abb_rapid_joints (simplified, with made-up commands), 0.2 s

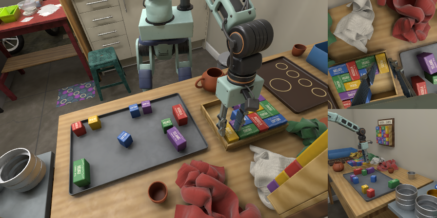R joints -16 55 9 65 -9 55 7, 653 231 873, 10 3 -99, 32 -95 0, 44. Torso joints 336. Camera 982 67 1352, -65 -7 -75, -2 100 -8
MoveAbsJ [-15.9,54.7,8.7,64.7,-9.0,55.2,6.5], v10, fine, tool0;
g_MoveTo 43.9;
Set_torso [335.8];

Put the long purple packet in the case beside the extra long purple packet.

MoveAbsJ [-15.8,53.8,8.8,64.6,-8.9,56.3,6.3], v60, fine, tool0;
